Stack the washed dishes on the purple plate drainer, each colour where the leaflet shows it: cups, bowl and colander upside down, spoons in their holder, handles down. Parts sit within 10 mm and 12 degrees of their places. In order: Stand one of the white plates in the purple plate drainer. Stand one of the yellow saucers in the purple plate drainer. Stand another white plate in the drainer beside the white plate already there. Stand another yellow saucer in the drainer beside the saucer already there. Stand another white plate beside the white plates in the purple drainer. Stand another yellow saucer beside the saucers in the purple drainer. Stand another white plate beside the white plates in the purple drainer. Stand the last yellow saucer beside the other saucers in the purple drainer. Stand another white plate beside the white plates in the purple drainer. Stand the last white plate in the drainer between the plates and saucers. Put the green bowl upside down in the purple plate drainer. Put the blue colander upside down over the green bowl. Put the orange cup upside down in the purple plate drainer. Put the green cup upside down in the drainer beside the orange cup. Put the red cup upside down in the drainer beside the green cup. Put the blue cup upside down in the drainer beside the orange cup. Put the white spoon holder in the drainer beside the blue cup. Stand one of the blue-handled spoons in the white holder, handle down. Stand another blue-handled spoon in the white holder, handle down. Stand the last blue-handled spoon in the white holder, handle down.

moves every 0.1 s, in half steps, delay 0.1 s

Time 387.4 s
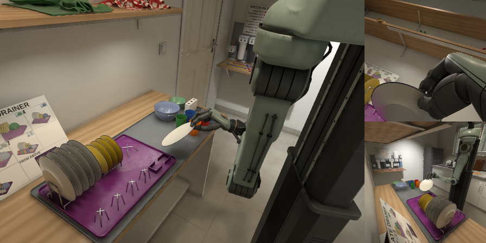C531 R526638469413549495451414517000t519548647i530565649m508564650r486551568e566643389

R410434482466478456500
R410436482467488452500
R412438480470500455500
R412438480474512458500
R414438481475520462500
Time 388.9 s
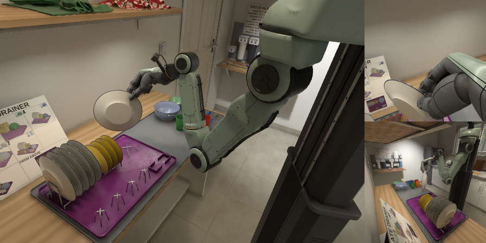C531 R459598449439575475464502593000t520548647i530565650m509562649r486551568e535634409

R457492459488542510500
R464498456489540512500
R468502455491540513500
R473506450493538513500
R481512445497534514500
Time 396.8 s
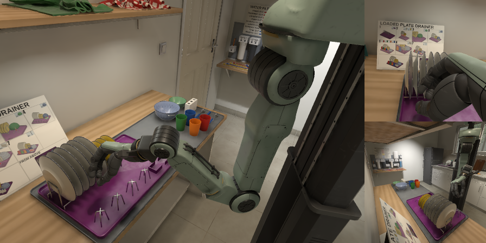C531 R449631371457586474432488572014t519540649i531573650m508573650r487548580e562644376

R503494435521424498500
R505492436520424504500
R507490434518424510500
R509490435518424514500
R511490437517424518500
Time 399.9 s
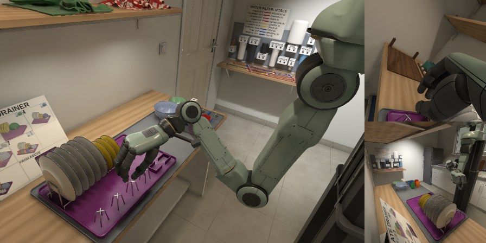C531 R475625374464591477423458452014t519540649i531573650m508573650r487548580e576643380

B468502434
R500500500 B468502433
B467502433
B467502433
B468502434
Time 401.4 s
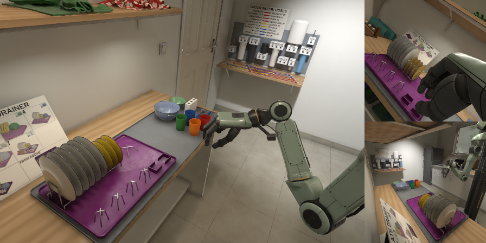C531 R542625419458591506410458512014t519540649i531573650m508573650r487548580e623643359

B488501475
B491501481
R498502502 B493501486
B496501491
R498500500 B500501496
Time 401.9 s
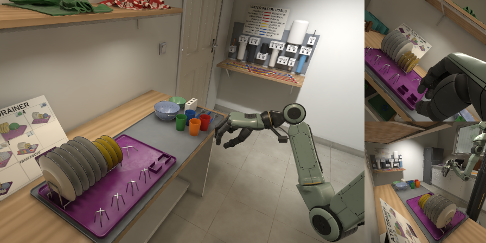C531 R552625421459591509412458520014t519540649i531573650m508573650r487548580e628643354

B506501499
B512501499
B519501497
B526501495
B532500493
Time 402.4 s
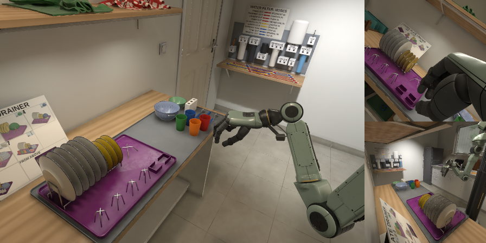C531 R550625425459591509411458520014t519540649i531573650m508573650r487548580e627643359

B537500492
B543500494
B548500495
B552499495
R500502502 B555499494
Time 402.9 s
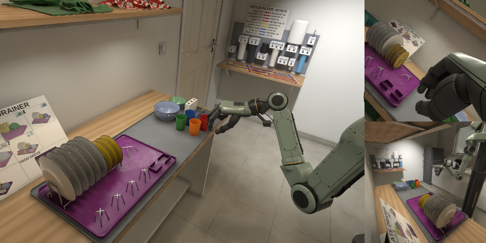C531 R546625447459591510412458520014t519540649i531573650m508573650r487548580e622643380

B558499496
B561499497
B562499498
B562499499
B563499499
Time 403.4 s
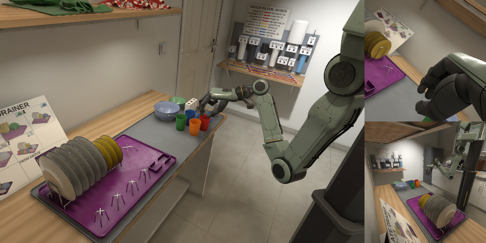C531 R540625480459591510412458521014t519540649i531573650m508573650r487548580e615643412

B562499500
B559499501
B556499501
B553499501
B550499502
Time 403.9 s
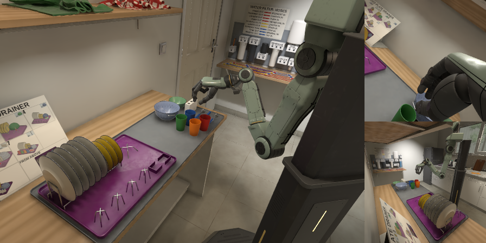C531 R533626513459591510412458521014t519540649i531573650m508573650r487548580e608643445

B545500502
B540500502
B535500500
B529500500
B522500500
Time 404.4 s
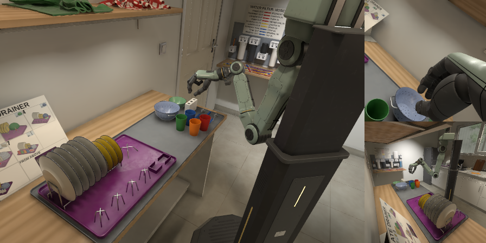C531 R528626537459591510412458521014t519540649i531573650m508573650r487548580e603643469

B515500500
B508500500
hold
hold
hold
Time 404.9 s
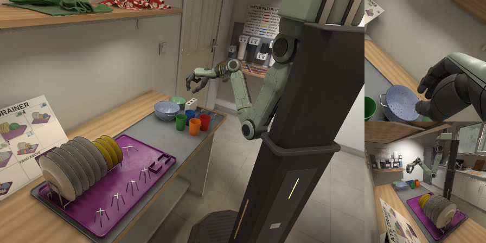C531 R526626544459591510412458521014t519540649i531573650m508573650r487548580e602643476

hold
hold
R495508515495506495500t500496500i500503500m500504500
R487518532488514489500t500494500i500506500m500506500
R476530558479528483500
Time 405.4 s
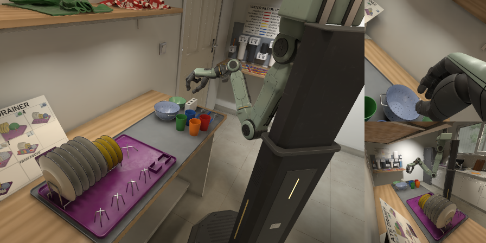C531 R526626545461591509412460523015t519539649i531573650m508573650r487548580e601642477

R465542583472540476500
R460546598471550472500
R459548604473558472500
R461546600477562473500
R462542594483562472500
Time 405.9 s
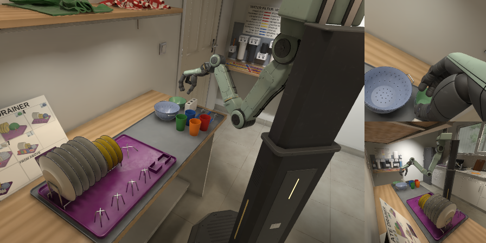C531 R518638567483598495424490564026t519534649i531579650m508578650r487548580e589636494

R464536587491560474500
R467532581497556477500
R475524564502546482500
R483514543505532487500
R492506521506516493500
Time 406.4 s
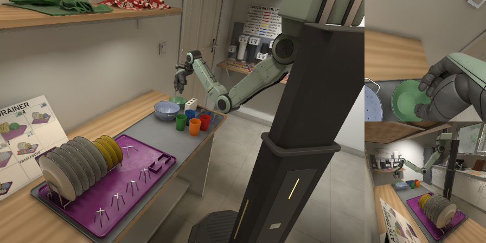C531 R510648590501599487468512594026t519534649i531579650m508578650r487548580e571624509

R499500506504506499500
R500500500
hold
hold
R499506506498500500500
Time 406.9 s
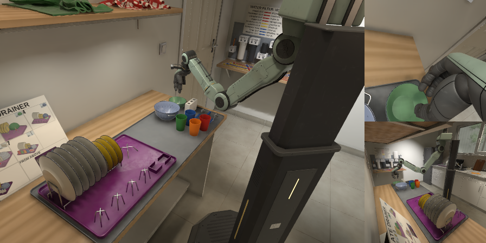C531 R509649593502599490475511596026t519534649i531579650m508578650r487548580e569623509

R498512512496500499500
R494524521493500496500
R491534533489500496500
R490540541486500497500
R489544543486500497500
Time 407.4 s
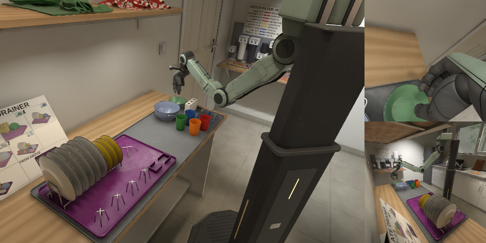C531 R508654597505598483475517595026t519534649i531579650m508578650r487548580e567619514

R490542539486500497500
R491542533488500498500
R495540524492500498500
R498536510
R500534502500500500500
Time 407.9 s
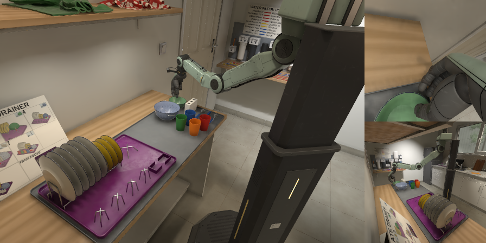C531 R505666606508595470476531592026t519534649i531579650m508578650r487548580e562606526

R500530498
R500522498
R500518498
R500510498
hold
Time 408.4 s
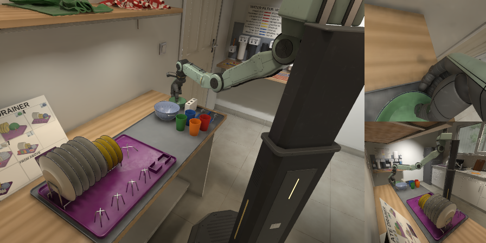C531 R505674606509595470476531592026t519534649i531579650m508578650r487548580e562605526

hold
Rt500504500i500498500m500497500
Rt500506500i500496500m500496500
Rm500496500
Rt500505500i500496500m500496500
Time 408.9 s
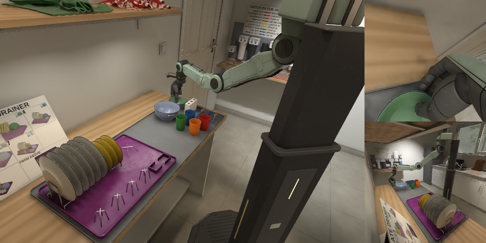C531 R505674606508595470476531592019t519538649i531576650m508575650r487548580e562606526

Rt500504500i500496500m500496500
Rt500504500i500496500m500496500
Rt500504500i500496500m500496500
Rt500504500i500496500m500496500
Rt500504500i500496500m500496500
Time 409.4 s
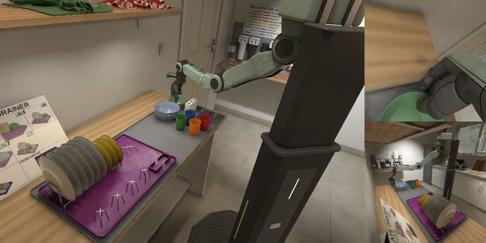C531 R505674606508595470476531592007t520544649i531571650m508569650r487548580e562606526

Rt500499500i500496500m500495500
Ri500496500m500495500
Ri500495500m500496500
R500496500i500495500
R500484500504500503500t500508498i499498499m500498499r500500499
